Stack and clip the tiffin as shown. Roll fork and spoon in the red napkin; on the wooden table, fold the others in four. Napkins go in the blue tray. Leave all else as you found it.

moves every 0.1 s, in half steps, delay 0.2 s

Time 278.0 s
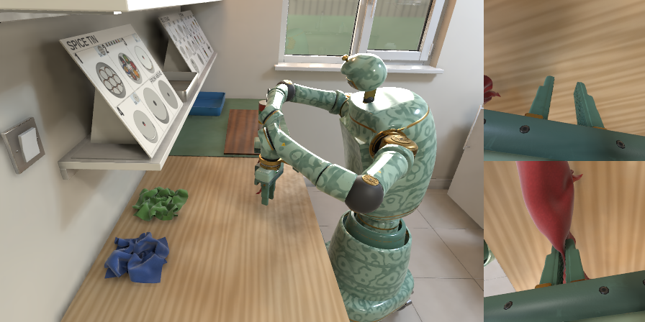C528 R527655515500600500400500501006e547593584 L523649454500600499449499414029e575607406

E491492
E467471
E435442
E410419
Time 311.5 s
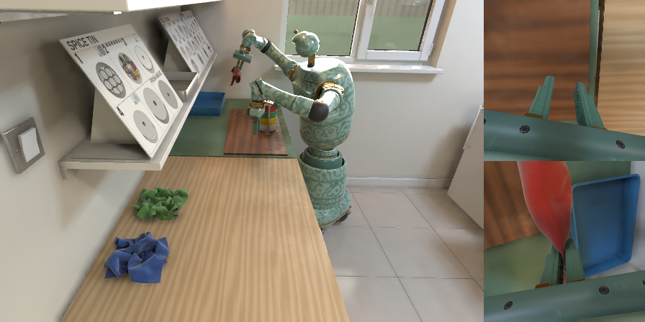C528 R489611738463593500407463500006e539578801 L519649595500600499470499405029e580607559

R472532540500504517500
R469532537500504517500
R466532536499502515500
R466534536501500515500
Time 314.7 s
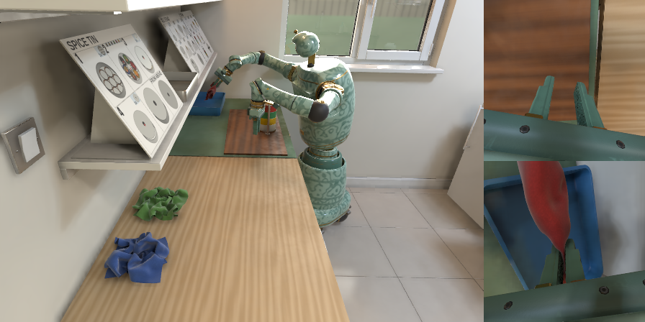C528 R451637744435576501424435504006e531595800 L519649595500600499470499405029e580607559

R470512530
R471512532499500503500
R471512532
R473514531
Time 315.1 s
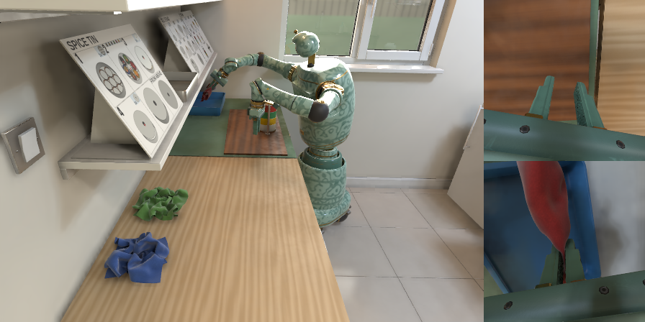C528 R444640749434575501425434505006e530598801 L519649595500600499470499405029e580607559

R473514531501500502500
R475516530
R477520530e497506499
R480524526e497506499
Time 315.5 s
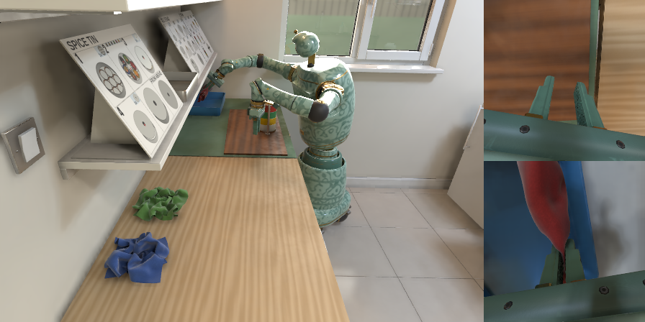C528 R437644756433575501426433505006e530601801 L519649595500600499470499405029e580607559

R484528525500500500500
R487528522
R490524519499500498500
R494516513
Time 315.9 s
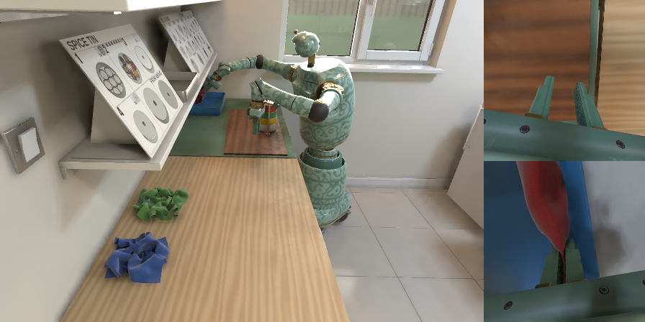C528 R433650761434575501425434505006e530603801 L519649595500600499470499405029e580607559

R496510506
R499504503
hold
hold
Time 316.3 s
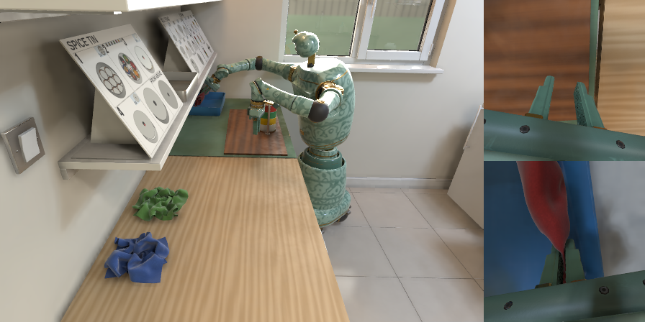C528 R431654763434575501425434505006e529604800 L519649595500600499470499405029e580607559

hold
hold
hold
hold
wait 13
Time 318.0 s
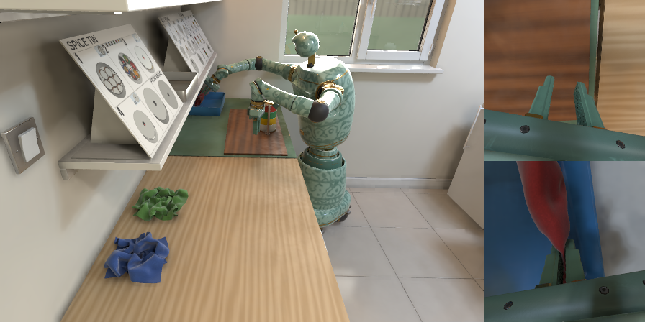C528 R431654763434575501425434505006e529604800 L519649595500600499470499405029e580607559

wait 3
R501500502
R501504502
R501508502
R499510503500500500500
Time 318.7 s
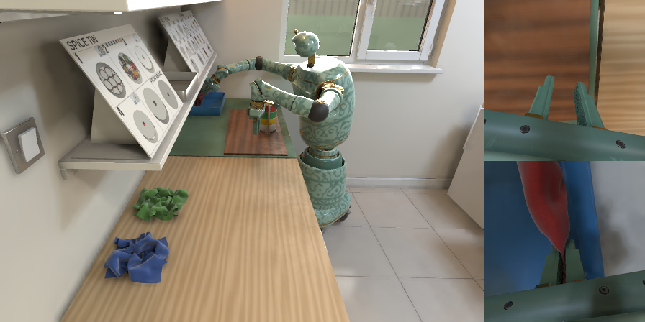C528 R431654764434575501425434505006e529604800 L519649595500600499470499405029e580607559

R499514503
R499516503499500498500
R497518503
R495518504
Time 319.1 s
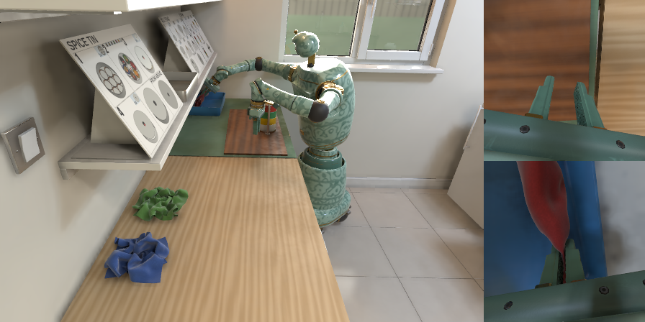C528 R431658764435576501424435505006e529605800 L519649595500600499470499405029e580607559

R494516502499500498500
R492514503
R490512502501500497500
R487512500501500497500
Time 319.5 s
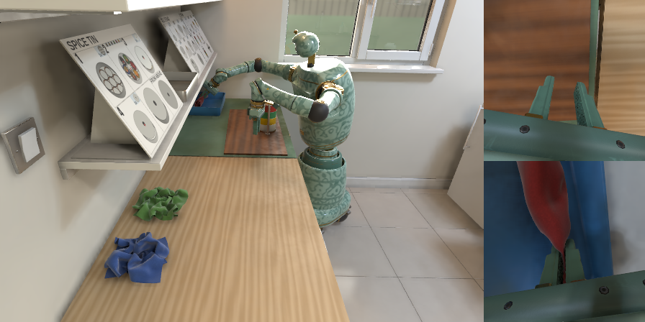C528 R430661765436577501423436505006e527607799 L519649595500600499470499405029e580607559

R485510499501500496500
R485508499499500496500
R485508501499500496500
R485510501
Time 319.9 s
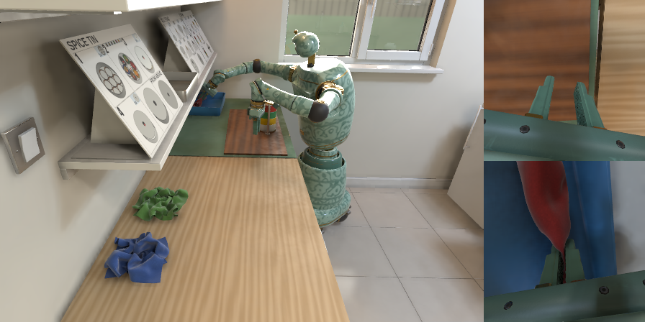C528 R426664765438579501422438505006e524608795 L519649595500600499470499405029e580607559

R484510502501500496500
R483508500501500496500
R487508498
R489506500499500498500
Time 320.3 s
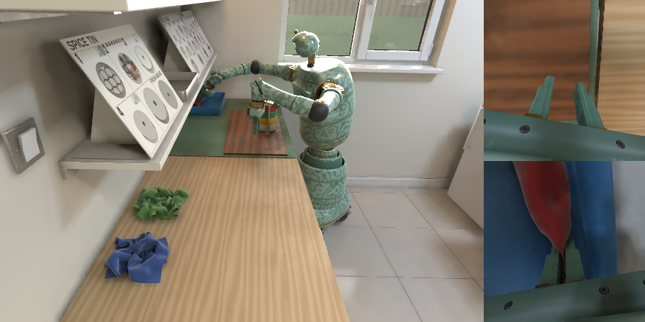C528 R423667765441581501420441505006e521609790 L519649595500600499470499405029e580607559

R492502503499500498500
R496500499499500498500
R498500501
hold
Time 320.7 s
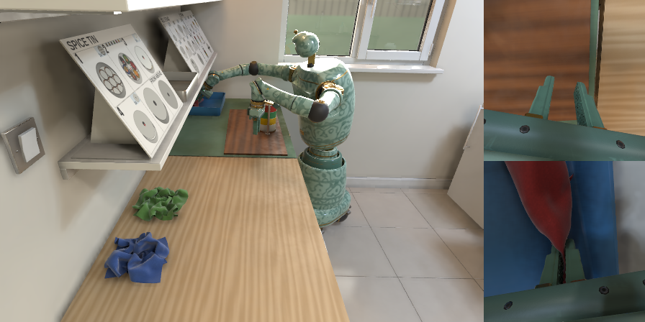C528 R420668765442582501418442505006e520610788 L519649595500600499470499405029e580607559

hold
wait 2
R500500500
R500502500
R498504501499500498500
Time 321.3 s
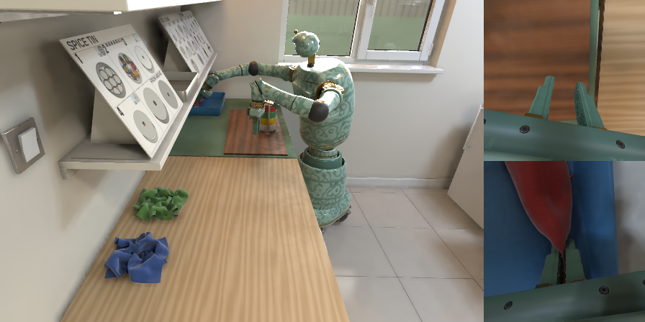C528 R420668765442582501418442505006e519610787 L519649595500600499470499405029e580607559

R497506499
R497506499501500497500
R497506499
R498506501
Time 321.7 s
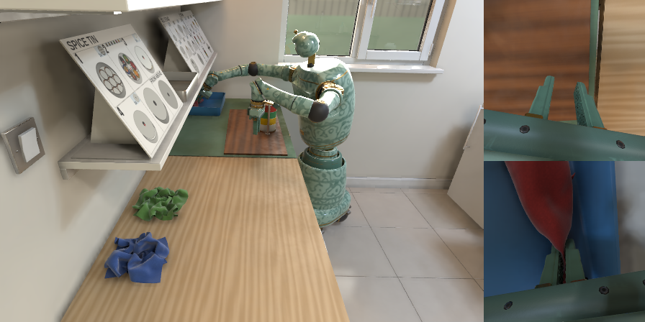C528 R419670765443582500418443505006e518611786 L519649595500600499470499405029e580607559

R502498499
hold
hold
R501498502
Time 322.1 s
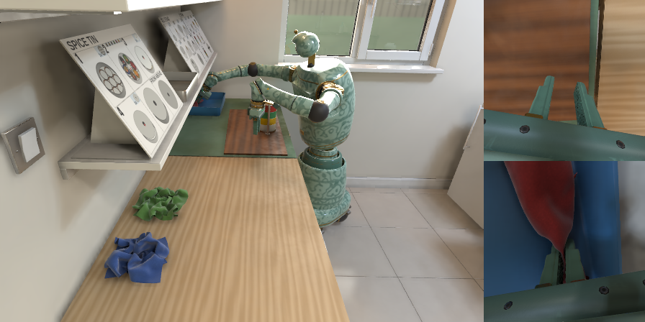C528 R419670765444583501417444505006e518611785 L519649595500600499470499405029e580607559

hold
hold
R503498501500500500490
hold
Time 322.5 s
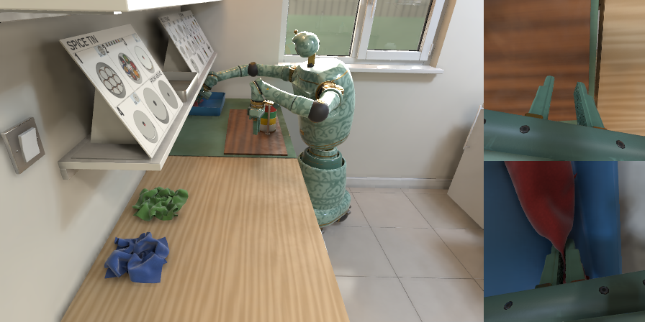C528 R419670765444583501417444505006e518611785 L519649595500600499470499405029e580607559

R501498502500500500510
R500496500
hold
R502494499500498500496
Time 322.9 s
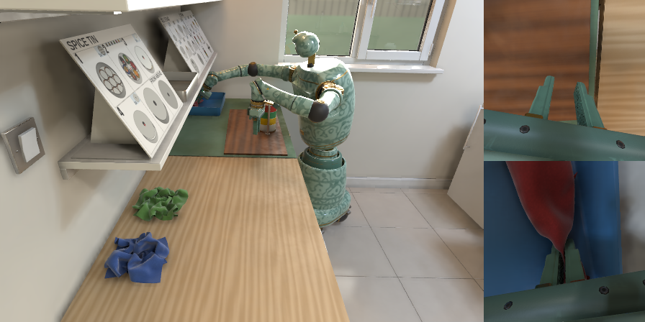C528 R419670765444583501417444505015e518611785 L519649595500600499470499405029e580607559

hold
R501494502500500500504
R501494502499500498509
hold
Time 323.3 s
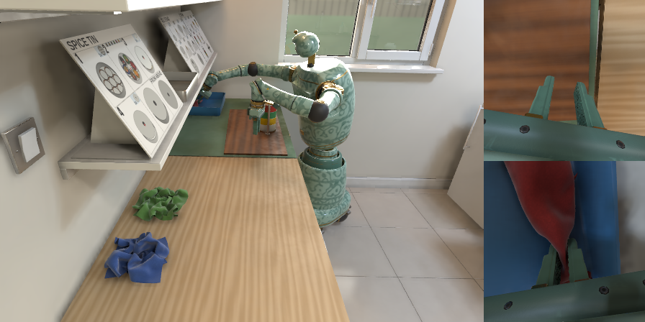C528 R419669765444583500417444504011e518611786 L519649595500600499470499405029e580607559

R502494499500500500504
R504492499
R504490501
R505488502
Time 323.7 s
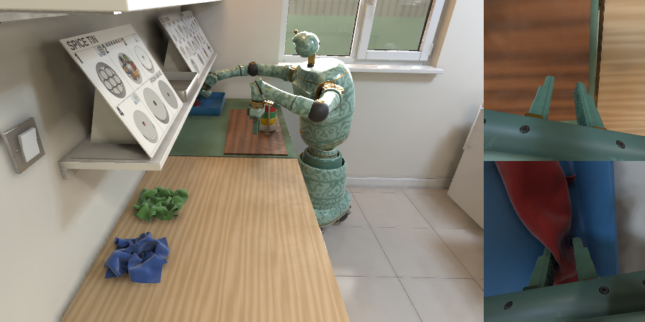C528 R419668765445583500417445505024e518610786 L519649595500600499470499405029e580607559

R509484501
R511480500501500502500
R513478500
R515476499
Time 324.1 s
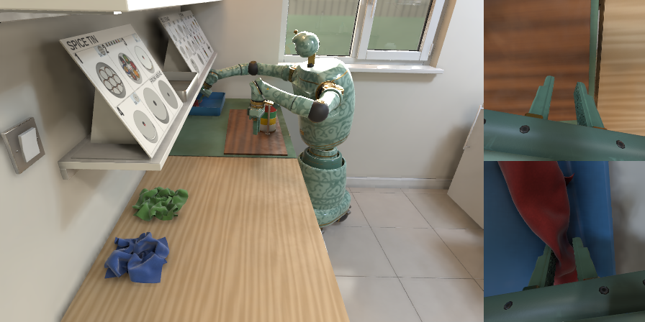C528 R421665765444583501417444505024e520609788 L519649595500600499470499405029e580607559

R515474499
R515474499
R516476498501500502500
R517474494499500503500
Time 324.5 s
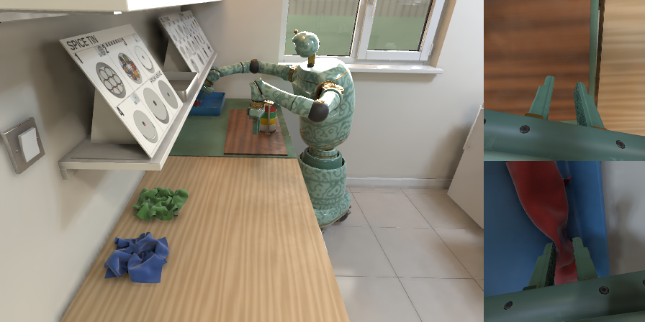C528 R424660765444583501417444504024e522606791 L519649595500600499470499405029e580607559

R517474489499500503500
R520474484501500504500
R523474481501500504500
R523472481
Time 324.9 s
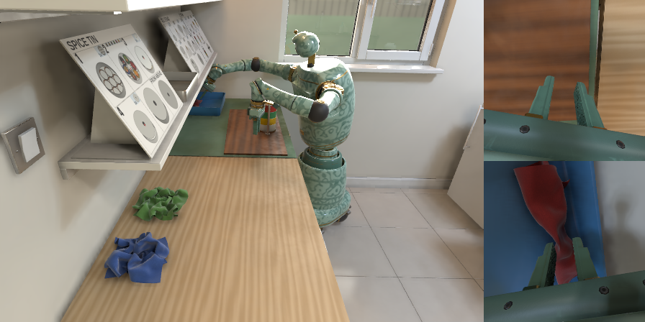C528 R427655763442581501419442504024e524603794 L519649595500600499470499405029e580607559

R525474480499500503500
R521476482499500504500
R520478484
R515484488
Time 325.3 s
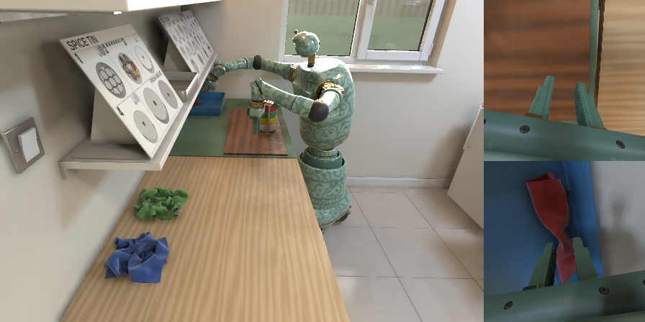C528 R431650759440580501420440504024e527601797 L519649595500600499470499405029e580607559

R510488492
R505494496500500500500
hold
hold
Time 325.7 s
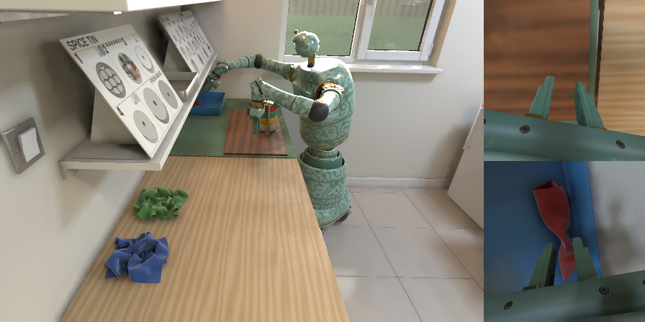C528 R434647757439579501421439505024e527600798 L519649595500600499470499405029e580607559

R506496494
R512492487501498502500
R521484475503498501500
R528480466502496499500
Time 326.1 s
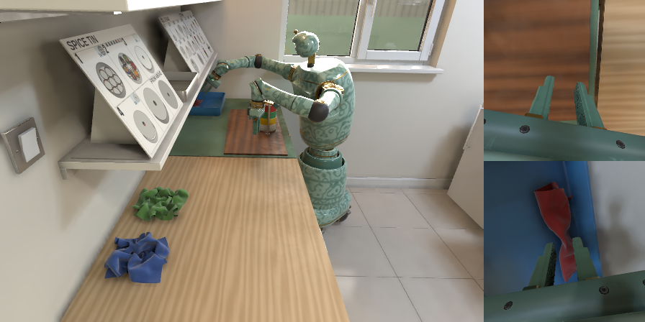C528 R436646755439579501421439504024e527600798 L519649595500600499470499405029e580607559

R537474455504496499500
R542472451504496499500
R545468449506494498500
R546468451506490498503
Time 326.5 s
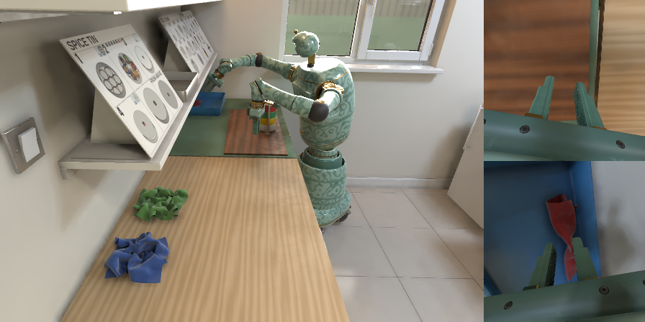C528 R443641746439579501421439500024e528596797 L519649595500600499470499405029e580607559

R546466456507488495500
R547462460509488495500
R550458463510486492500
R553456464512482491500
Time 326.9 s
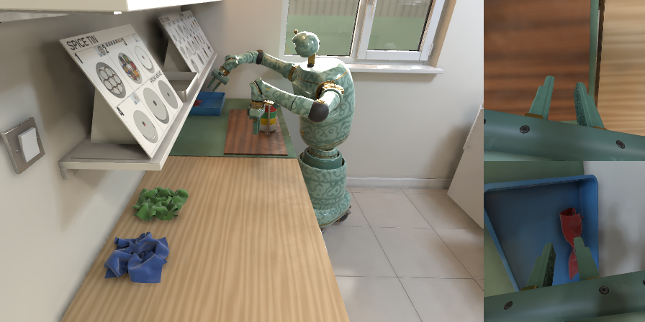C528 R452634738441580500420441491027e528591796 L519649595500600499470499405029e580607559

R552456466512482491500
R552456466511484490503
R552456466511484490500e506456481
R552456466511482490500
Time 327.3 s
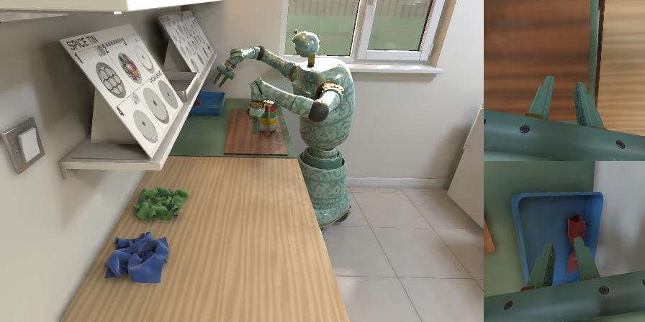C528 R463625730445584500419447476030e529584793 L519649595500600499470499405029e580607559

R552452466511480490500
R550452469510478488500
R549450471510476486500
R550450473512474485503
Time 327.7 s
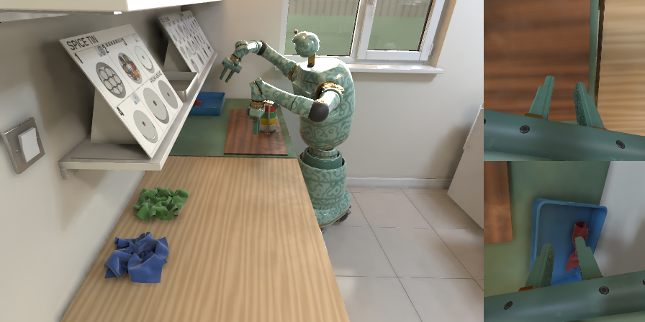C528 R473616724452588500419456461030e530575789 L519649595500600499470499405029e580607559

R550448473511472483500
R550448473511472483500
R550448473511472483500
R551448475511472483500
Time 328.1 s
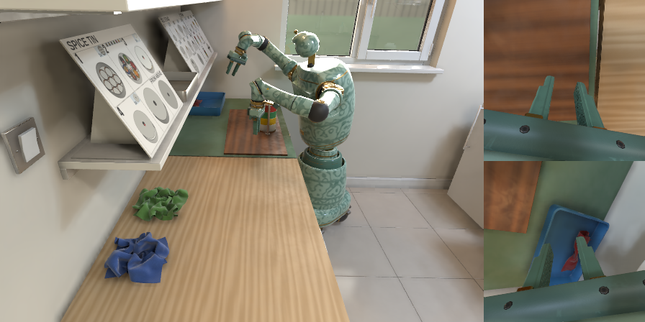C528 R484605718462592499425468442033e532567784 L519649595500600499470499405029e580607559

R546454479510476486500
R538460482507480489500e502482476
R527472486505486492500e498492482
R516482492504490494500
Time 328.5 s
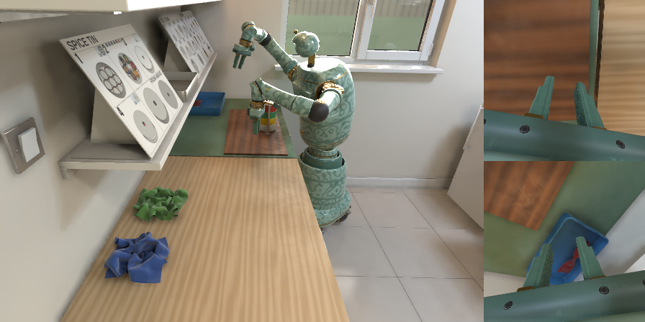C528 R494594713472596500435481427033e535561779 L519649595500600499470499405029e580607559

R509490497
R504496501499498498500
hold
hold
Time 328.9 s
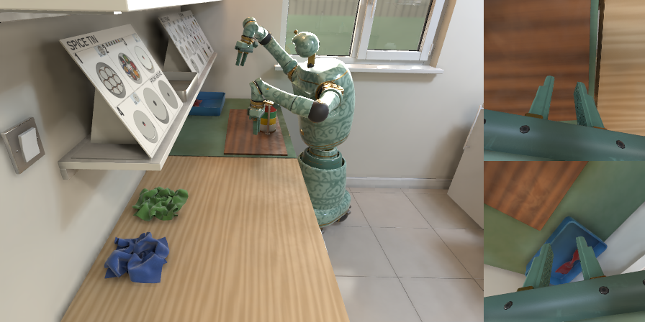C528 R495593712474597500437483424033e535560777 L519649595500600499470499405029e580607559

hold
hold
B499502498
B496509493
B493519486
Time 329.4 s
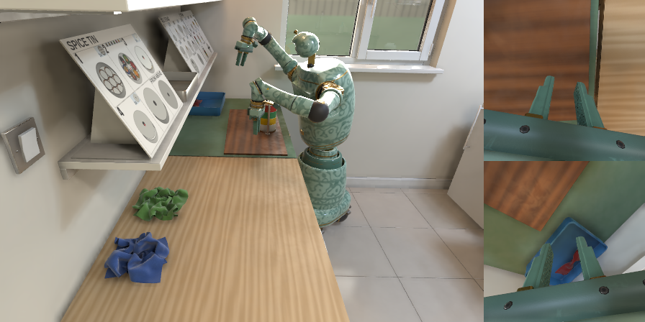C528 R495593713475597500437483424033e535560777 L519649595500600499469499405029e580607559

B489529479
B486537473
B484543468
B483548464
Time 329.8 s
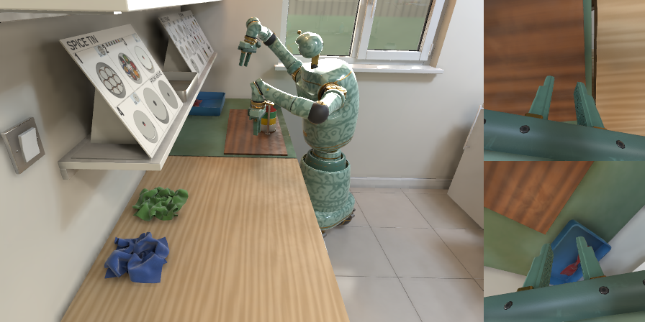C528 R504593710475597502432483429033e546560772 L520649591500600499463499407029e578607552

B483549463
B483548465
B484545467
B486539471
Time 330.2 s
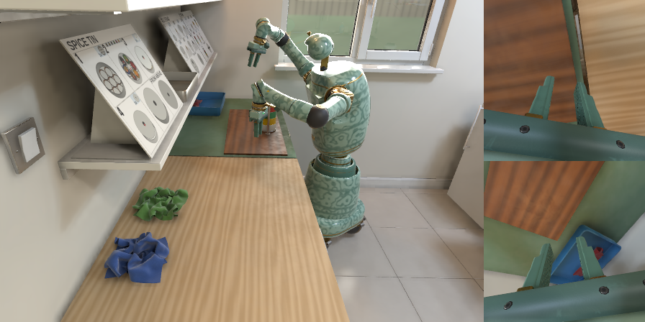C528 R517593704475597504425483436033e566560763 L520649585500600499453499412029e574607540

B488532476
B491523483
B496511492
B499505498
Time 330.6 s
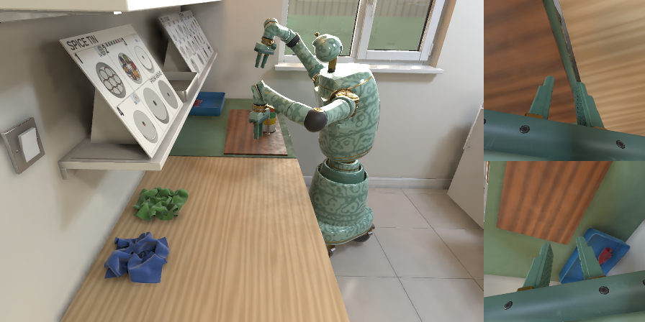C528 R525593701475597506421483441033e578560755 L521649581500600499448499414029e571607533

B500507500
B500514500
B500522500
B501529500
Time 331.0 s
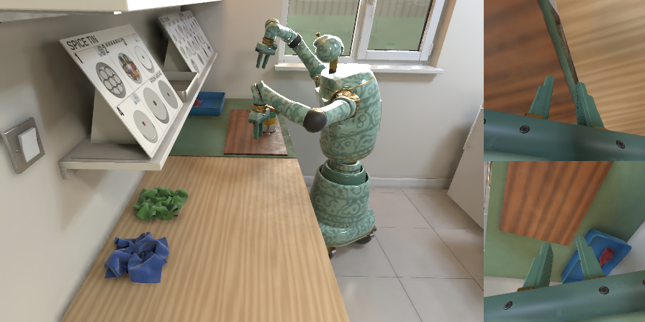C528 R525593697475597506421483441033e579560751 L520648577500600499448499415029e571607529

B501535500
B501542500
B501547500
B501553500
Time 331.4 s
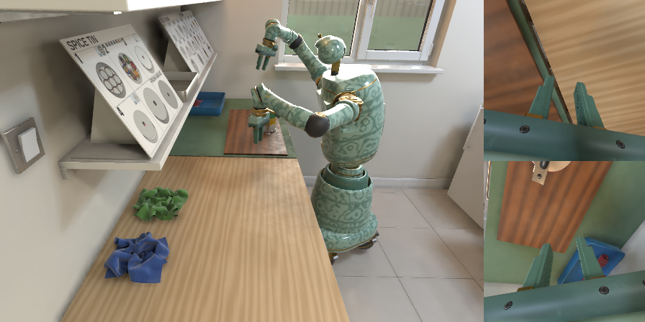C528 R524593681475597506421483441033e578560737 L519648561500600499448499415029e570607515

B501558501
B501562500
B501564500
B501567500
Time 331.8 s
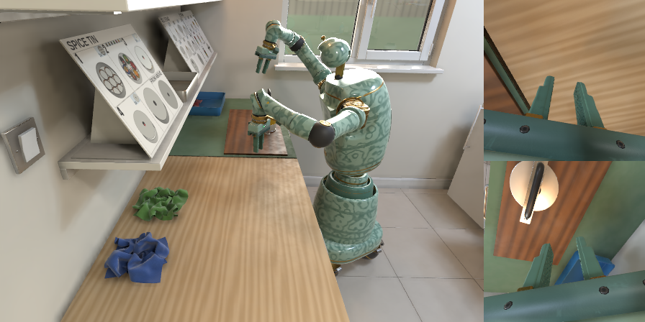C528 R523593656475597506421483441033e577560713 L518649536500600499448499415029e569607491

B501569500
B502570500
B502569500
B501567500
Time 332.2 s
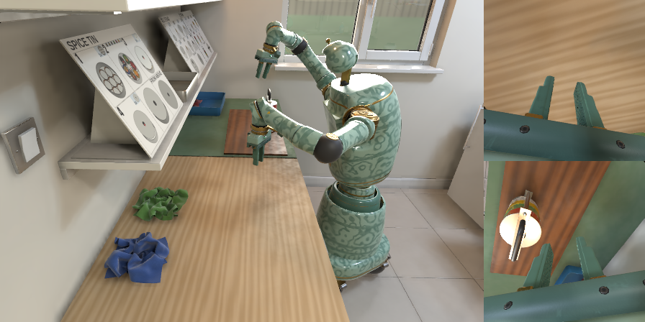C528 R522593630475597506421483441033e576560684 L517649511500600499448499415029e568607462

B501566500
B501564501
B501561501
B501556500
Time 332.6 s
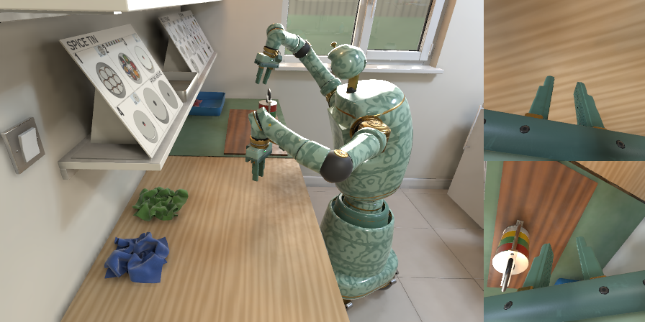C528 R521593602475597506421483441033e574560656 L516649482500600499448499415029e567607434

B501551500
B501546500
B501541500
B501534500
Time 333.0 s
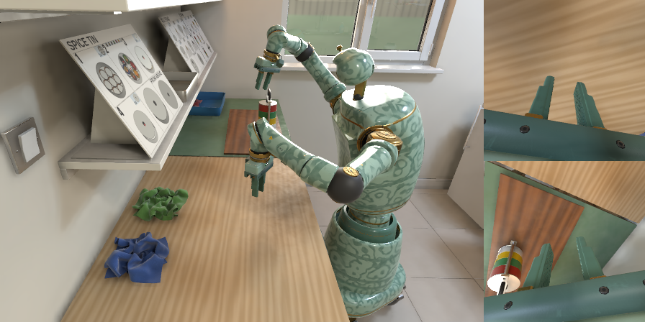C528 R520593580475597506421484441033e573560634 L515649460500600499448499415029e566607411

B500527500
B500520500
B500512500
B500506500
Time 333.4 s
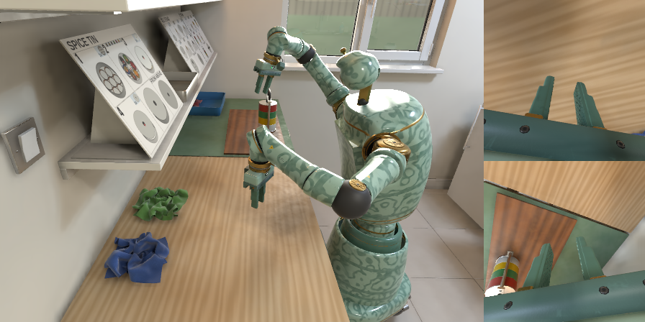C528 R519593568475597506421484441033e573560622 L515649448500600499448499415029e565607399

B503509500
B507519500
B511532500
B514544500
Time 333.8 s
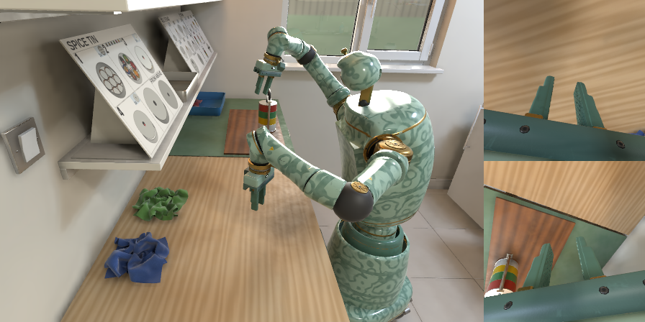C528 R517593562475597505421483441033e572560617 L513648442500600499448499415029e564607394

B517552500
B518555500
B518554500
B516549499
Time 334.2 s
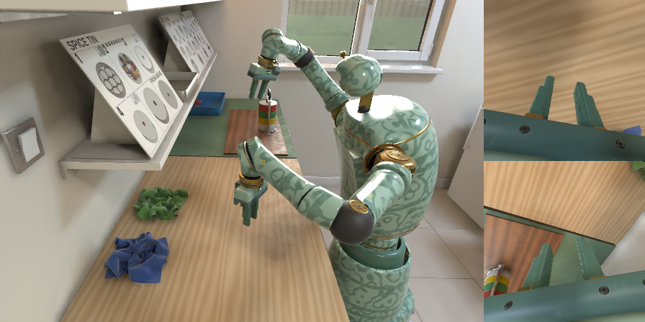C528 R509593539475597506421483441033e564560596 L505649420500600499448499415029e557607374

B513540500
B509528500
B504514500
hold
